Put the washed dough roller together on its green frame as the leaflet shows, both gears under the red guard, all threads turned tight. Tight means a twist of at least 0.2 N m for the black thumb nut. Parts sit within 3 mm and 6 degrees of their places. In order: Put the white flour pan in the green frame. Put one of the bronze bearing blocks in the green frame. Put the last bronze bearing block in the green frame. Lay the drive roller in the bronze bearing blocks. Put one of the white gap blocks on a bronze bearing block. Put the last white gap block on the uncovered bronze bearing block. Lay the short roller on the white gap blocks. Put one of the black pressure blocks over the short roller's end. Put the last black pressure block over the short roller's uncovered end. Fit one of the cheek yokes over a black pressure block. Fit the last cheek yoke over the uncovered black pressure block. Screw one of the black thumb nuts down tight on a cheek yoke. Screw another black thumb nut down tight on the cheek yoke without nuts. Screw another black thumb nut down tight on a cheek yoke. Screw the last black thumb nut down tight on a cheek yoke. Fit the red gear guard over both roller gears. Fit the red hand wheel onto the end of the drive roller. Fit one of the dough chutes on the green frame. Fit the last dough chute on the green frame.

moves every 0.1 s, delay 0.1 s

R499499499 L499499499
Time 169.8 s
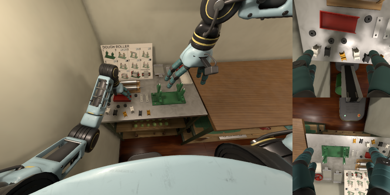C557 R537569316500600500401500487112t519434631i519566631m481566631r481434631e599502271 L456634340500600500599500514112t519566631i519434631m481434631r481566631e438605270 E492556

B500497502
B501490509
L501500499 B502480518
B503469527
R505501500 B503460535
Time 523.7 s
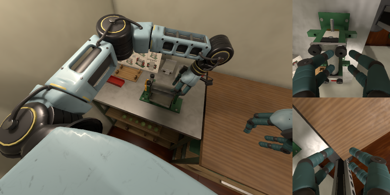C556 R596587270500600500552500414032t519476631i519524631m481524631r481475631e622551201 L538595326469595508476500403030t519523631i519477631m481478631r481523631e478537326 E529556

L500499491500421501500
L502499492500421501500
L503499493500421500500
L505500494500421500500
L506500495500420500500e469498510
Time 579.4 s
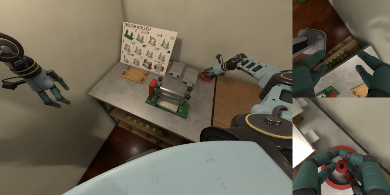C557 R618629395478582553592500538000t519491626i519502624m481518630r481483631e609560295 L409588310500600500455500589065t518541631i519459631m481459631r481541631e380534238 E480556

R489472471t500490504i500514506m500496499r500504499
R484484458t500496501i500506502m500490497r500510496
R480495451t500510495i500486493m500476490r500524489
R480504451t500522488i500470480m500462478r500537477
R484514462t500525485i500465474m500455468r500544468
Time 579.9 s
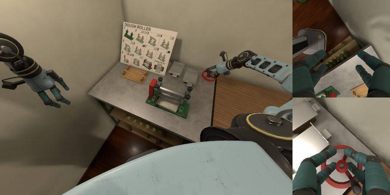C557 R614620385479582554593499538009t519485629i519510627m481519631r481483631e617551283 L409588310500600500455500589065t518541631i519459631m481459631r481541631e380534238 E480556

R490522475t500516491i500478484m500458472r500541472
R494526487t500509495i500486491m500466480r500534479
R497525493t500503499i500495497m500474487r500527487
R499517496t500497502i500503502m500482493r500518493
Rt500491504i500512505m500492497r500508497
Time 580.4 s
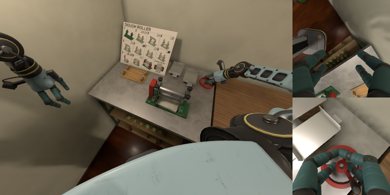C556 R610627375479582554592499538000t519491626i519502623m481518631r481483631e619548278 L409588310500600500455500589065t518541631i519459631m481459631r481541631e380534239 E480556

Rt500489504i500515506m500497499r500504499
Rt500496501i500506502m500490496r500511496
Rt500512495i500486492m500474488r500526487
Rt500525487i500468479m500460475r500540474
R499499499t500526485i500466474m500455468r500544467
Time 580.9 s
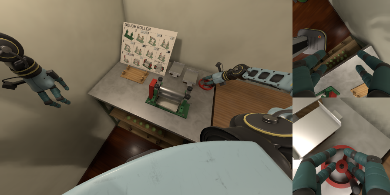C556 R610631375478582553592499538008t519485628i519510627m481519631r481483631e619548278 L409588310500600500455500589065t518541631i519459631m481459631r481541631e380534239 E480556

Rt500515491i500478484m500458472r500541471
R499500499t500509495i500487492m500465480r500535479
R500501499t500503498i500495497m500473487r500527486 L499500498
R500502499t500497501i500504502m500482493r500518492
R500503498t500491503i500512505m500492497r500509497
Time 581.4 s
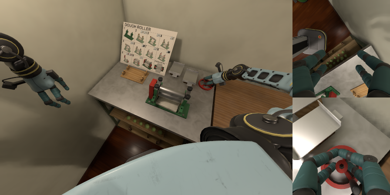C556 R610631375478582553592500538000t519491626i519502623m481518631r481483631e619549278 L409588310500600500455500589065t518541631i519459631m481459631r481541631e380534239 E480556

R499503498t500489505i500516507m500496499r500504499
R499504498t500495502i500509504m500492497r500508497
Rt500512495i500486493m500473488r500526487
R500499499t500526486i500466477m500459474r500541473
R500498499t500526484i500464472m500455467r500544467
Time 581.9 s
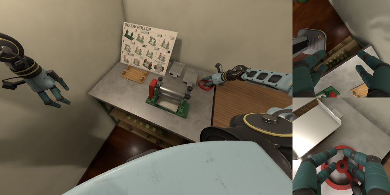C556 R610632375479582554592499538001t519489627i519506625m481519631r481484630e619549279 L409588310500600500455500589065t518541631i519459631m481459631r481541631e380534239 E480556

Rt500517489i500475480m500455468
Rt500516490i500477482r500543468
Ri500478482
Rt500515490i500479482m500456468
Rt500511493i500484486m500460474r500539474
Rt500508495i500488490m500463478r500536478
Rt500499500i500499498m500473487r500526487
Rt500485505i500518506m500493497r500505497
Rt500476507i500531509m500507501r500491501
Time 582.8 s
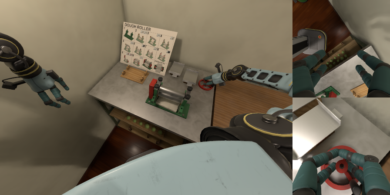C556 R610632375478582553592499538000t519491625i519502622m481518630r481484630e619549279 L409588310500600500455500589065t518541631i519459631m481459631r481541631e380534239 E480556

Rm500509500r500489500
Rt500489502i500517504m500509501r500489501
Rt500498500i500506501m500505500r500494500
Rt500502499i500500501r500498500
Rt500502500r500501500
Rt500502500i500498500m500499500
Rt500502500i500498500
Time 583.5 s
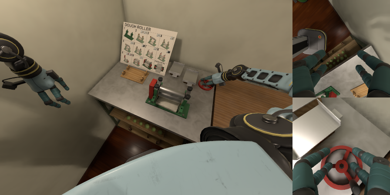C556 R610632375478582553592499538045t519470631i519530631m481527631r481472631e619549279 L409588310500600500455500589065t518541631i519459631m481459631r481541631e380534239 E480556

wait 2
Rt500501500i500499500
Ri500499500
hold
Rt500501500i500499500
Ri500499500
hold
R499496499t500493500i500507500m500508500r500492500
R499486498t500481500i500519500m500520500r500480500
R500474498t500470500i500530500m500531500r500469500
R500462498499501500500t500470500i500533500m500533500r500467500
R499457498498504501500
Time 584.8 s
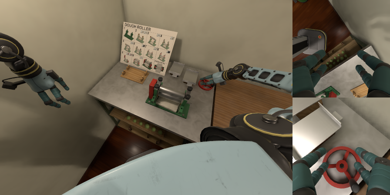C557 R610629375479582553592499538070t519456632i519542632m481542632r481458632e619548277 L409588310500600500455500589065t518541631i519459631m481459631r481541631e380534239 E480556

R500462499497509502500t500489499
R499472498495516503500
R499483498492524505500
R500490498489531506500
R500494498487536507500
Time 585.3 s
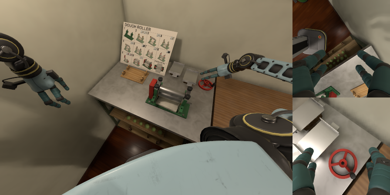C556 R610617375483583552596503528112t519434631i519566631m481566631r481434631e620543274 L409588310500600500455500589065t518541631i519459631m481459631r481541631e380534239 E480556

R500496498486539508500
R500498497486541508500
R500499497486542508500
R500499498486542508500
R500500498485542508500
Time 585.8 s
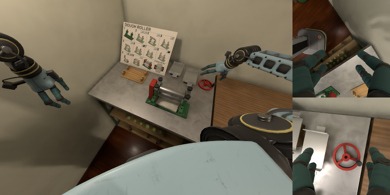C556 R611615374498592539595514471112t519434631i519566631m481566631r481434631e619544278 L409588310500600500455500589065t518541631i519459631m481459631r481541631e380534239 E480556

R500501498485542508500
R500503498485542507500
R500504498485541507500
R500506497485540507500
R500508497487537507500
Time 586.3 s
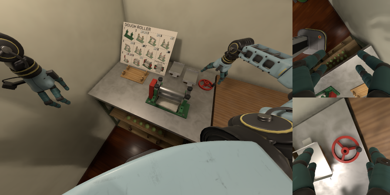C556 R612616373505598518561512422112t519434631i519566631m481566631r481434631e616552287 L409588310500600500455500589065t518541631i519459631m481459631r481541631e380534239 E480556

R500511497488532506500
R500516498491525504500
R500518498494517503500
R500514498497510501500
hold
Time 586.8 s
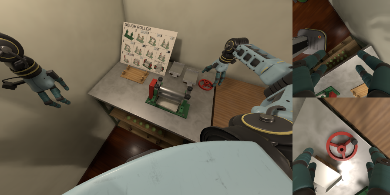C557 R612621372500600502523501403112t519434631i519566631m481566631r481434631e611559294 L409588310500600500455500589065t518541631i519459631m481459631r481541631e380534238 E480556

hold
hold
R499499499500500500500
hold
hold
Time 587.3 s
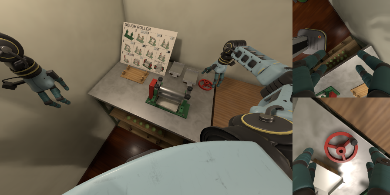C556 R612623372500600500519500402112t519434631i519566631m481566631r481434631e610559295 L409588310500600500455500589065t518541631i519459631m481459631r481541631e380534238 E480556

R499504499500503500500
R500509499500506500500
R500516499500509500500
R500520499500509500500
R500524499500507500500e495506506
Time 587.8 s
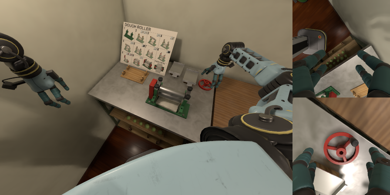C556 R612626372500600500514500401112t519434631i519566631m481566631r481434631e610560296 L409588310500600500455500589065t518541631i519459631m481459631r481541631e380534238 E480556

R499526499
R500524499
R500520499
R500514498
R499507498
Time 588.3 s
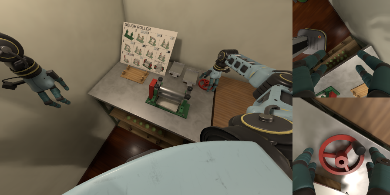C557 R612636372500600500508500400112t519434631i519566631m481566631r481434631e608563297 L409588310500600500455500589065t518541631i519459631m481459631r481541631e380534238 E480556

hold
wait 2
Rt500505500i500495500m500495500r500505500
hold
Rt500505500r500505500
Rt500505500i500496500m500496500r500504500
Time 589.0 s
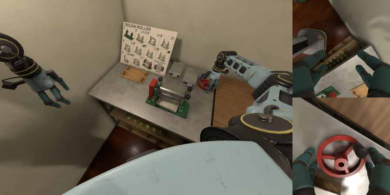C557 R612638372500600500508500400109t519438631i519563631m481562631r481437631e608564298 L409588310500600500455500589065t518541631i519459631m481459631r481541631e380534238 E480556

Rt500505500i500496500m500496500r500504500
Rt500505500i500496500m500496500r500504500
Rt500505500i500496500m500496500r500504500
Rt500505500i500496500m500496500r500504500
Rt500499500i500496500m500501500r500504500
Ri500501500r500504500
Rt500507501i500491501m500490501r500508501
Rt500524500i500468500m500466500r500532500
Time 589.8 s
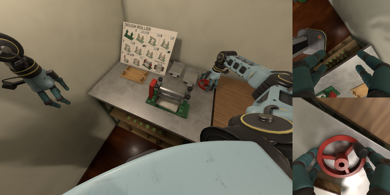C557 R612638372500600500508500400095t519444631i519556631m481558631r481446631e607564297 L409588310500600500455500589065t518541631i519459631m481459631r481541631e380534238 E480556

Rt500538497i500446493m500445493r500553492
Rt500541494i500440487m500439487r500559486
Rt499539495i500440487r500558486
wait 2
R500491499
R500482499
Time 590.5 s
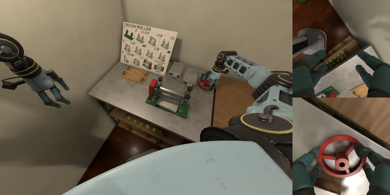C557 R612638372500600500508500400088t519450631i519554631m481555631r481449632e608564297 L409588310500600500455500589065t518541631i519459631m481459631r481541631e380534238 E480556

R499473499
R499468499
R499470498
R499475498
R499483499
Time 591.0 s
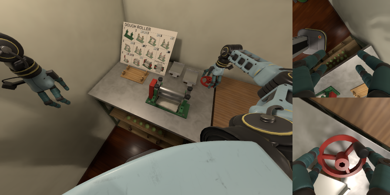C557 R612629372500600500508500400088t519450631i519554631m481555631r481449632e609561296 L409588310500600500455500589065t518541631i519459631m481459631r481541631e380534238 E480556

hold
hold
hold
hold
B500500497
B500501487
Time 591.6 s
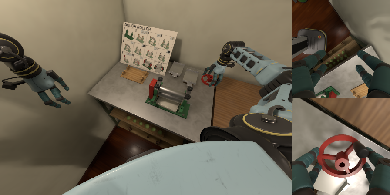C557 R612625372500600500508500400088t519450631i519554631m481555631r481449632e609559296 L409588310500600500455500589065t518541631i519459631m481459631r481541631e380534238 E480556

B501502472
B501503458
B501503446
R500499498 B502504436
B502504429
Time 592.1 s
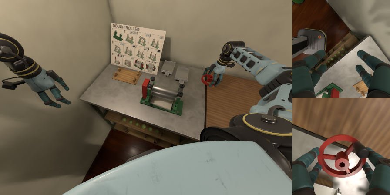C557 R612625372500600500508500400088t519450631i519554631m481555631r481449632e610560296 L409588310500600500455500589065t518541631i519459631m481459631r481541631e381534238 E480556

B502504426
B502504426
B502505429
B501504435
B501503443
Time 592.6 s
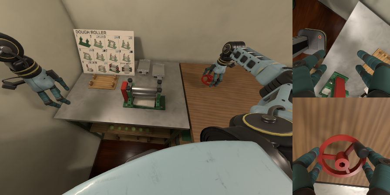C557 R612625372500600500508500400088t519450631i519554631m481555631r481449632e609559296 L409588310500600500455500589065t518541631i519459631m481459631r481541631e380534238 E480556

B501503455
B501502469
B501501484
Ri501440486m501439487r501557486
Ri501440486m501439487r501557486
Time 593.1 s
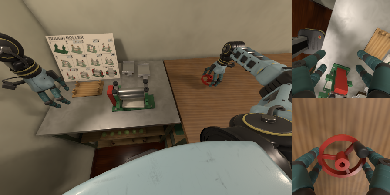C557 R612625372500600500508500400088t519450631i519554631m481555631r481449632e609559296 L409588310500600500455500589065t518541631i519459631m481459631r481541631e380534238 E480556

Ri501440487m501439487r501557486
Ri501440487m501439487r501557486
Ri501440487m501439487r501557487
Ri501440487m501439487r501557487
Ri501440487m501439487r501557487
Ri501440486m501439487r501557486
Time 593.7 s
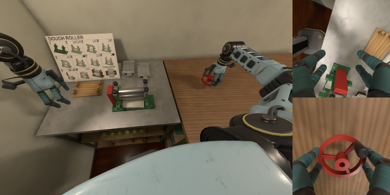C557 R612625372500600500508500400088t519450631i519554631m481555631r481449632e609559296 L409588310500600500455500589065t518541631i519459631m481459631r481541631e380534238 E480556

Ri501440487m501439487r501557487
Ri502440487m502439487r502556487
Ri502440487m502439487r502556487
Ri502440487m502439487r502556487
Ri502440487m502439487r502556487
R499496498i502440487m502439487r502556487
R499486498t499539495i502440487m502439487r502556487
R498477499501498499500i502440487m502439487r502556487
R493476500502494497500i502440487m502439487r502556487
R487481502504487494500i502440487m502439487r502556487
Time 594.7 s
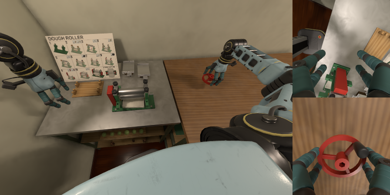C557 R612621372500600500509500400088t520450631i519554631m481555631r481449632e610559295 L409588310500600500455500589065t518541631i519459631m481459631r481541631e380534238 E480556

R480489504506479491500i502440487m502439487r502556487
R474494505508472488500i502440487m502439487r502556487
R467498506510466485500i502440487m502439487r502556487
R464500505512462484500i502440487m502439487r502556487
R462500503513459483500i502440487m502439487r502556487
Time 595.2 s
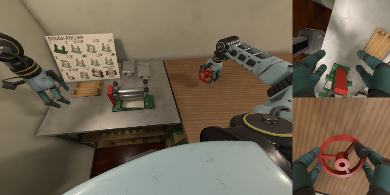C557 R603618375514598512541506409088t520450631i519554631m481555631r481449632e612557293 L409588310500600500455500589065t518541631i519459631m481459631r481541631e380534238 E480556

R460500501513458483500i502440487m502439487r502556487
R460500498513458483500i502440487m502439487r502556487
R460501496514458485500i502440487m502439487r502556487
R461501494517459488500i502440487m502439487r502556487
R461501491519459492500i502440487m502439487r502556487
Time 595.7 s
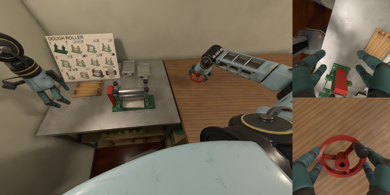C557 R590619376521590537582504443088t520450631i519554631m481555631r481449632e614554289 L409588310500600500455500589065t518541631i519459631m481459631r481541631e380534238 E480556

R461502488521458496500i502440487m502439487r502556487
R461501486521458499500i502440487m502439487r502556487
R461502484521458502500i502440487m502439487r502556487
R462501482521460503500i502440487m502439487r502556487
R468502483517466503500i502440487m502439487r502556487
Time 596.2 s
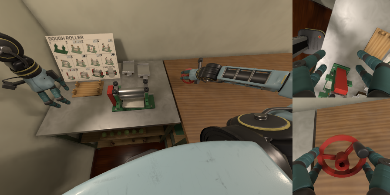C556 R572619373494572569600506503088t520450631i519554631m481555631r481449632e618547281 L409588310500600500455500589065t518541631i519459631m481459631r481541631e380534239 E480556

R475501484513473502500i502440487m502439487r503556487e504502488
R482501486510479502500i503440487m503439487r503556487e506512486
R485501489509482502500i503440487m503439487r503556487e506520483 Le500501501
R483501488510480502500i503440487m503439487r503556487e505524483 Le500501501
R475502484512473505500i503440487m503439487r503556487
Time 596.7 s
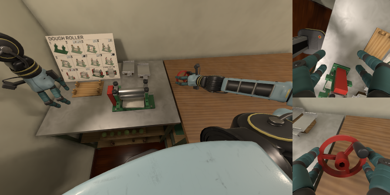C556 R563620368467559574592505538088t520450631i519554631m481555631r481449632e620548274 L409588310500600500455500589065t518541631i519459631m481459631r481541631e380534239 E480556

R466502479514466509500i503440487m503439487r503556487
R461503474514461513500i503440487m503439487r503556487e498514506
R460502471513459517500t498539495i503440487m503439487r503556487e495505521
R461502469512459519500i503440487m503439487r503556487e490500536
R461501467511459521500i503440487m503439487r503556487
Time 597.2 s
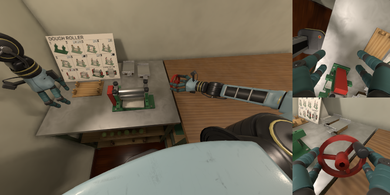C556 R548621359428539557563506577088t519450631i519554631m481555631r481449632e621555273 L409588310500600500455500589065t518541631i519459631m481459631r481541631e380534239 E480556

R459502465510459521500i503440487m503439487r503556487
R459502464509459520500i503440487m503439487r503556487e472514555
R461502465508462519500i503440487m503439487r503556487e470517551
R465502468507467517500i503440487m503439487r503556487e470520543
R471501474505474513500i503440487m503439488r503556487e474518533
